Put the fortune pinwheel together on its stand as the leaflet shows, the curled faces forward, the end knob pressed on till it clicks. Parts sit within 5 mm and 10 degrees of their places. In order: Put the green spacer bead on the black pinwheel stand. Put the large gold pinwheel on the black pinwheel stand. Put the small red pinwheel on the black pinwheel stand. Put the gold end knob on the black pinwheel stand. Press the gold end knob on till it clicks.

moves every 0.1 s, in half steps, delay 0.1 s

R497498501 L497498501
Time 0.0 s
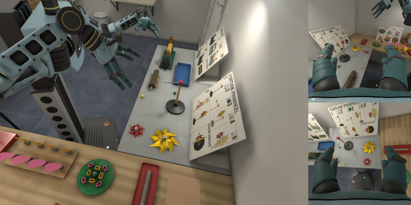C546 R485583371567573509485525404112t519434631i519566631m481566631r481434631e392575324 L495605499517512402402494482112t519566631i519434631m481434631r481566631e418631544

B499500495
B497501484
B493502467
B490503451
B487503439
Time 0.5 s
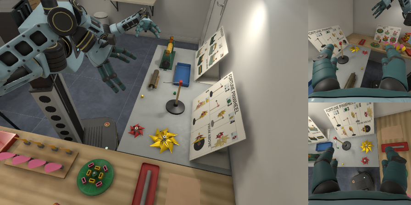C546 R479583365568573505479525405112t519434631i519566631m481566631r481434631e386575324 L497605492511512401401493489112t519566631i519434631m481434631r481566631e421631543

B486504431
B485504427
R499500502 B486504427
B487504432
L499500502 B488503442
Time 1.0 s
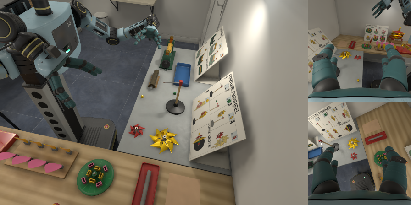C546 R449583345567573488457526413112t519434631i519566631m481566631r481434631e350575327 L498605463486512402401493513112t519566631i519434631m481434631r481566631e436631531

B490502455
B494501471
hold
hold
hold
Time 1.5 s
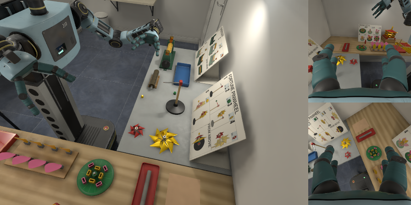C546 R433583338565573481447526419112t519434631i519566631m481566631r481434631e330575333 L496605450475512404403494524112t519566631i519434631m481434631r481566631e444631523

hold
hold
hold
hold
hold
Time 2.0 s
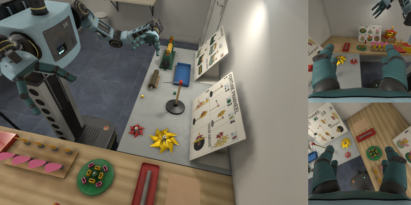C546 R434583338565573481448525419112t519434631i519566631m481566631r481434631e330575333 L496605450475512404403494524112t519566631i519434631m481434631r481566631e444631523

Rt500507500i500493500m500493500r500507500 L503506502502496501500t500493500i500507500m500507500r500493500
Rt500512500i500488500m500488500r500512500 L510514503504492500500t500488500i500512500m500512500r500488500
Rt500511500i500489500m500489500r500511500 L520530505508484502500t500488500i500512500m500512500r500488500
Rt500511499i500489499m500489499r500511499 L532544505511476502500t500489500i500511500m500511500r500489500
Rt500511500i500489500m500489500r500511500 L544560505514466504500t500489500i500511500m500511500r500489500
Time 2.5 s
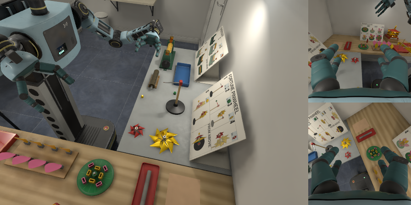C546 R434583338565573481448525419092t519446631i519555632m481555632r481446632e330575333 L498608450480514403402492519092t519554631i519446631m481446631r481554631e443631524

Rt500511500i500489500m500489500r500511500 L553572505519460504500t500489500i500511500m500511500r500489500
Rt500512500i500488500m500488500r500512500 L557580506520456505500t500489500i500511500m500511500r500489500
Rt500512500i500489500m500489500r500511500 L560582505522456506500t500489500i500511500m500511500r500489500
Rt500512500i500489500m500489500r500511500 L560582505522454506500t500488500i500511500m500511500r500489500
Rt500512500i500488500m500488500r500512500 L560582505522454506500t500488500i500511500m500511500r500489500
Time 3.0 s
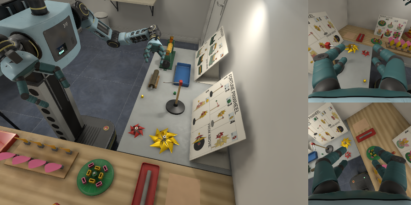C546 R434583338565573481447525419057t519465631i519538631m481538631r481462631e330575333 L509623451504526403401488492059t519536631i519461631m481461631r481539631e439634527

Rt500512500i500488500m500488500r500512500 L560582505522454506500t500488500i500512500m500512500r500488500
Rt500505500i500488500m500488500r500512500 L560582505521454503500t500494500i500512500m500512500r500488500
Rt500505500i500494500m500494500r500506500 L561582506521454503500t500494500i500506500m500506500r500494500
Ri500494500m500494500r500506500 L560582505523454504500i500506500m500506500r500494500e494512487
Rt500507499i500492498m500492498r500508498 L561582503522454506500t500493499i500508498m500508498r500492498
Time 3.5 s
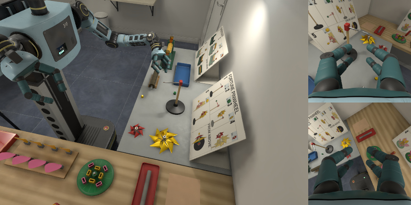C546 R434583338565573481447525419030t519477631i519524631m481524631r481476631e330575333 L522639452531539414409488462030t519522631i519476632m481476632r481524632e436635528

Rt500501499i500498499m500498499r500502499 L561582503522454506500t500498499i500502499m500502499r500498499
Rt500499500 L562582502520454505500t500501500i500501500m500501500r500499500
Ri500502501m500502501r500498501 L562582504521454503500
L561582503523454504500
L559580502523454504500
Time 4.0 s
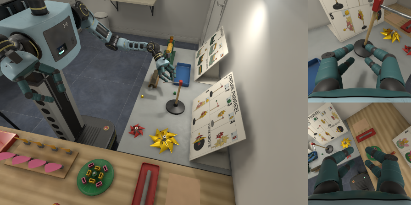C546 R434583338565573481447525419025t519479631i519521631m481521631r481479631e330575333 L535656453552552433425491435025t519521631i519479631m481479631r481521631e437637523

L557574501520456505500
L550566502519460504500
L539550500515470502500
L525536501511478502500
L513520501
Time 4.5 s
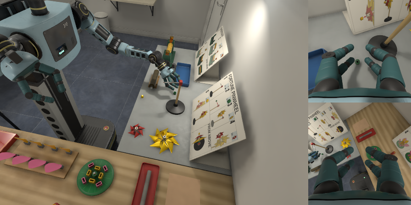C546 R434583338565573481447525419026t519479631i519521631m481521631r481479631e330575333 L546670454565561455444498417025t519521631i519479631m481479631r481521631e441637513

L506510501
hold
hold
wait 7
R495498504 L498498503
hold
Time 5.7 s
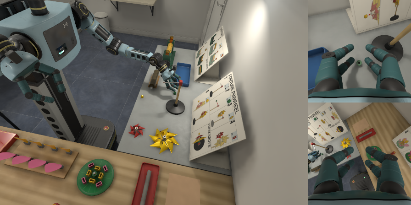C546 R434583338565573481447525419026t519479631i519521631m481521631r481479631e330575333 L547672454566562459447500415025t519521631i519479631m481479631r481521631e442637510

hold
hold
hold
L499506502e496504491
L499516502
L497532501500498500500
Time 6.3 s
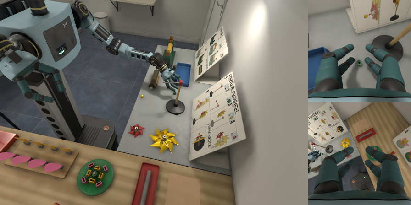C546 R434583338565573481447525419026t519479631i519521631m481521631r481479631e330575333 L547672454566562459447500415025t519521631i519479631m481479631r481521631e442638510

L497544501
L496546502
L498540503
L498530503
L499520502
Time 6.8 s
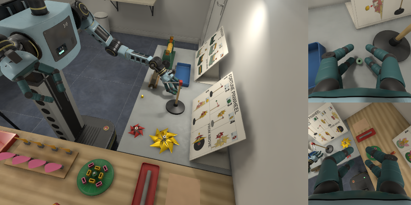C546 R434583338565573481447525419026t519479631i519521631m481521631r481479631e330575333 L547679454567562459448500415025t519521631i519479631m481479631r481521631e441638508

hold
hold
hold
hold
Lt500495500i500505500m500505500r500495500
hold
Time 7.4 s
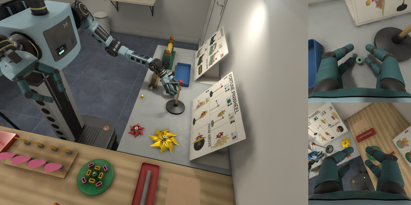C546 R434583338565573481447525419026t519479631i519521631m481521631r481479631e330575333 L547682454567562459448500415025t519521631i519479631m481479631r481520631e441638507

Lt500494500i500505500m500505500r500495500
Lt500494500i500505500m500505500r500495500
Lt500495500i500505500m500505500r500495500
Lt500494500i500505500m500501500r500499500
Lt500494500i500505500
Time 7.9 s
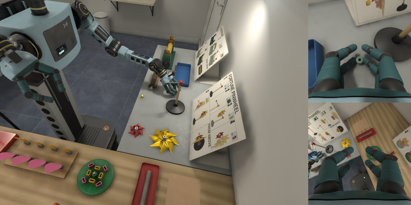C546 R434583338565573481447525419026t519479631i519521631m481521631r481479631e330575333 L547682454567562459448500415006t519511631i519488631m481485632r481515632e441638507

Lt500494500i500505500m500500499r500500499
Li500505500
Lt500499499i500501499m500503499r500497499
R501498503 L497498501t500497498i500505497m500508498r500492498
R509504501500498500500 L497492501t500493496i500510494m500513495r500487495
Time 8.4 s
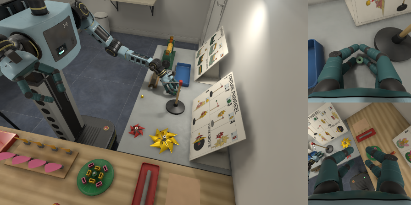C546 R434583338565573481447525419026t519479631i519521631m481521631r481479631e330575333 L547682454567562459448500415000t519506631i519492631m481485631r481515631e441638507

R523510500497496501500 L497484501t500491495i500514493m500516493r500484493
R549522496496492502500 L497468498t500497499i500504499m500507498r500493498
R574534493494488506500 L492452493497502501500t500499499i500502499m500505498r500494498
R597550492491484507500 L487430490496504502500t500499500
R611562496490480506500 L483412493495504504500r500494498
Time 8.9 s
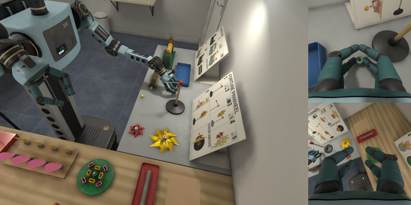C546 R444588337564575483451522415026t519479631i519521631m481521631r481479631e339572327 L546675453566562458447499415000t519505630i519492630m481486631r481515631e441638509

R615576505488478505500 L484396504499506506500m500506498e507488523
R614584516489476503500 L484384519502506508500e515482525
R608594529487476502500 L490376533506504506500
R605600539487474499500 L492372542507500504500
R602604544487474499500 L497376537505494499500
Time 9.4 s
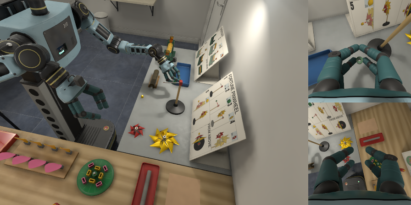C546 R466604339564576487465514407026t519479631i519521631m481521631r481479631e362579317 L544654456563565458446498416000t519505631i519492630m481486631r481515631e443635515

R600604547487474499500 L494386529502490497500
R598604546487476499500 L496408519500490493500t500498499
R598604546488476497500 L497434510497492494500e507492500
R600606547488478497500 L497460505
R600606547489480496500e594574525
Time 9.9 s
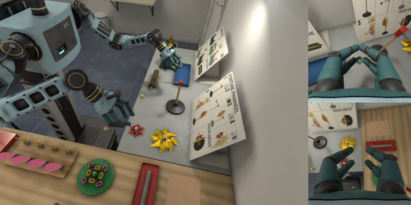C546 R484623347565575492479507402026t519479631i519521631m481521631r481479631e379591316 L544638460567563462450500413000t519505631i519492630m481486631r481515631e446632517

R600604547491482495500
R600604547492484493500
R600602547495486492500 L499498502
R599604549495486492500
R600602547496488491500
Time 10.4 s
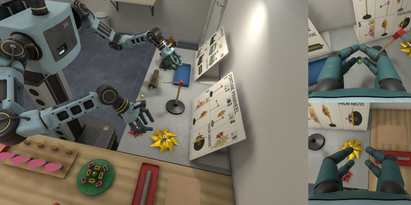C546 R506645356568573496492502400026t519479631i519521631m481521631r481479631e400608324 L543636460568563462451500413000t519505630i519492630m481486631r481515631e446632517

R598602546496488491500
R590594544496488491500
R579584540497490494500
R561564531497492494500
R543544521
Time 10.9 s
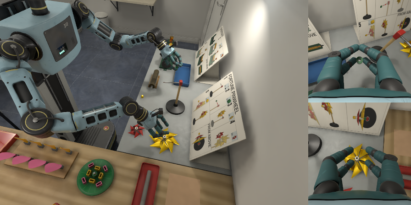C546 R523662364571571500499501400026t519479631i519521631m481521631r481479631e412616334 L544636460568563462451500413000t519505630i519492630m481486631r481515631e446632517

R523524511498496496500
R510510506
hold
hold
hold
hold
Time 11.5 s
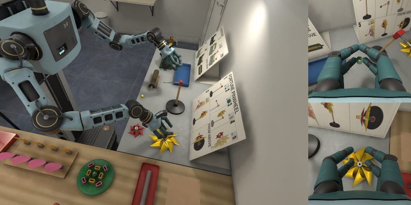C546 R527667366572569500501500400026t519479631i519521631m481521631r481479631e416618340 L544636460567563462451500413000t519505630i519492630m481486631r481515631e446632517

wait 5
R498498499
L497498498
Lt500498499i500504499
R498498499
L497498501
hold
hold
R497508501
R497518501
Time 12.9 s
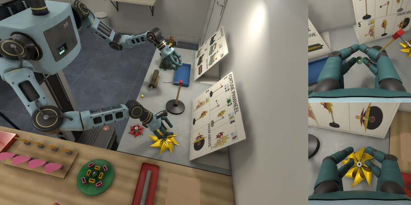C546 R527667366572569500501500400026t519479631i519521631m481521631r481479631e416618340 L543636460567563461450500413000t519505630i519492631m481486631r481515631e446632517

R498532499
R498542499
R497542501
R497538501
R497528501
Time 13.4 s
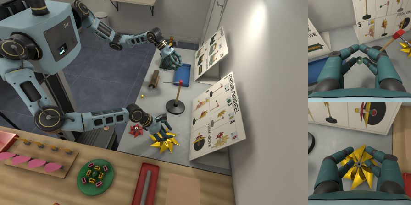C546 R527674366572569500501500400026t519479631i519521631m481521631r481479631e416620341 L543636460567563462451500413000t519505630i519492631m481486631r481515631e446632517

R497520501
hold
hold
Li500503498
hold
hold
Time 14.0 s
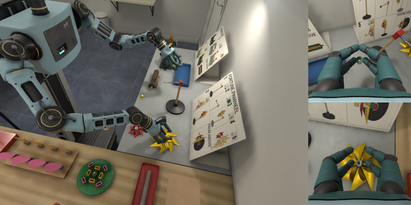C546 R527677366572569500501500400026t519479631i519521631m481521631r481479631e416621343 L543636460567563461451500413000t519505630i519492630m481486631r481515631e446632517

Rt500505500i500494500m500494500r500506500 Li500503499
hold
Rt500505500i500494500m500494500r500506500
Rt500505500i500494500m500494500r500506500
Rt500505500i500494500m500494500r500506500
Rt500505500i500494500m500499500r500501500
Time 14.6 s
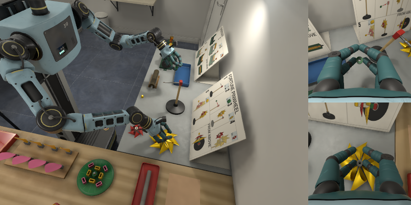C546 R527677366572569500501500400009t519487631i519512631m481514632r481486632e416621343 L543636460567563461451500413000t519505630i519492630m481486631r481515631e446632517

Rt500505500i500494500r500501499
Rt500505500i500494500m500499499
Rt500505500i500495500m500499499r500501499
Rt500501499i500497498m500495498r500505498
R497494501t500503498i500493496m500490497r500510497
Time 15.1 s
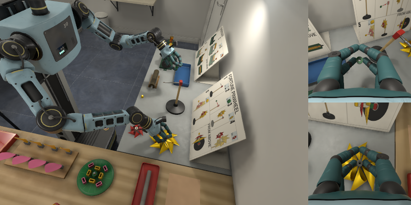C546 R527677366572569500501500400000t519493631i519507632m481514632r481485632e416621343 L543636460567563461451500413000t519505630i519492630m481486631r481515631e446632517

R497490501t500502498i500495497m500493498r500507498
R499480502t500502499i500496498m500493498
R502470504498498499500
R503456506
R503442506498498496500 Li500504499
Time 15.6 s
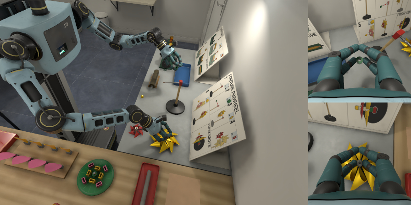C546 R527674366572569500501499400000t519492630i519505631m481513632r481486631e416621342 L543636460567563461451500413000t519505630i519492630m481486631r481515631e446632517

R500432504
R495426501
R491430499
R489442498502500501500
R491458499503500502500
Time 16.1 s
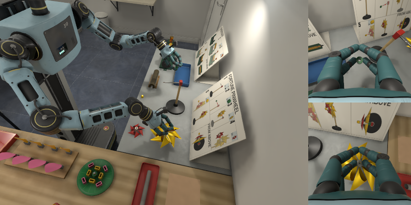C546 R527660366573568500502499400000t519492630i519505631m481513632r481486631e416616338 L543636460567563461450500413000t519505630i519492631m481486631r481515631e446632517

hold
hold
hold
hold
Rt500501499i500497498
B500505496
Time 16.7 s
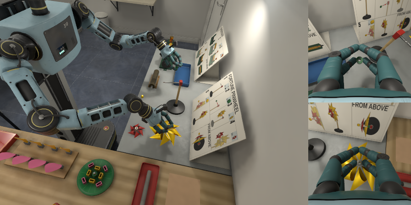C546 R527658366572569501502500400000t519492630i519505631m481513632r481486631e415615337 L543636460567563461451500413000t519505630i519492631m481486631r481515631e446632517

B500514489
Ri500497499 B501525480
Rt500502500 B502535472
Li500503498 B502545465
L500500504500500500500 B502553459
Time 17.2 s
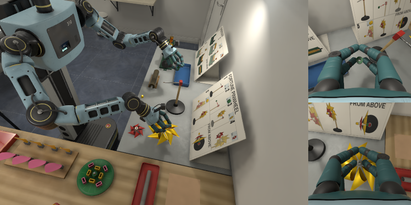C546 R524658367572569497495500400000t519492630i519505630m481513632r481486631e412615344 L547636460565563457445500416000t519505630i519492631m481486631r481515631e451632522

B503559453
Rt500502499 Li500503499 B504564449
B504568446
B505571444
B505571443
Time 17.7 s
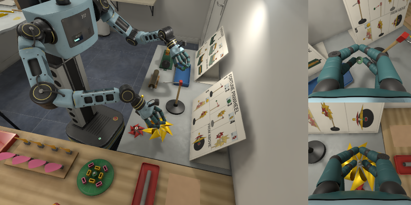C546 R517658372571569484478500402000t519492630i519506631m481513632r481486631e403615367 L556636459557563447431500427000t519505630i519492630m481486631r481515631e471632536

B505570445
B504566447
B503562451
B503556456
B502548462
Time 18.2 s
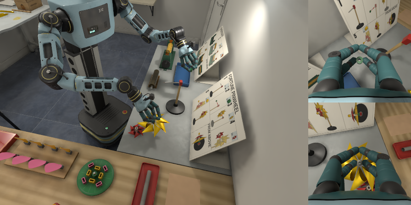C546 R512658379566569471460500408000t519492630i519506631m481513632r481486631e398615395 L566636457546563437419500441000t519505630i519492630m481486631r481515631e497632548

B502539468
B501530476
B501520484
hold
hold
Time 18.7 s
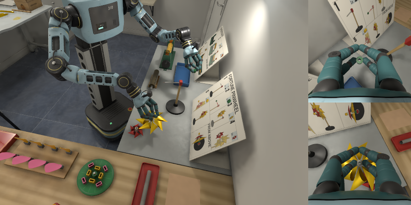C546 R509658382563569465452500412000t519492630i519506631m481513632r481486631e398615411 L570636455540563433414500449000t519505630i519492630m481486631r481515631e512632552

Li500504499
hold
hold
hold
hold
